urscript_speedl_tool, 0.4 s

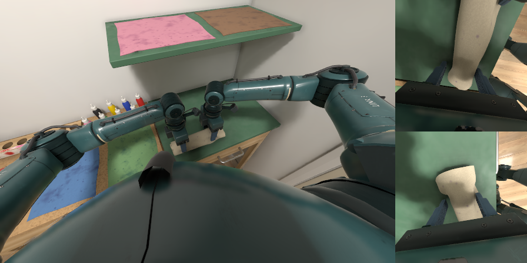R 51 479 344, -2 100 -1, 39 0 -92, 66. L -71 479 289, 2 100 0, 39 -1 -92, 66. Base. Head -13 54. Camera 1308, 0 81 59, 100 0 0

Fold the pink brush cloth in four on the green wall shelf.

speedl(in_tool([0.000, 0.000, -0.074, 0.00, 0.00, 0.00]), a=5) # right
rq_move(101) # right
speedl(in_tool([0.000, 0.002, -0.076, 0.00, 0.00, 0.00]), a=5) # left
rq_move(103) # left
set_base([0.000, 0.000, 0.000])
set_head([0.00, 0.00])
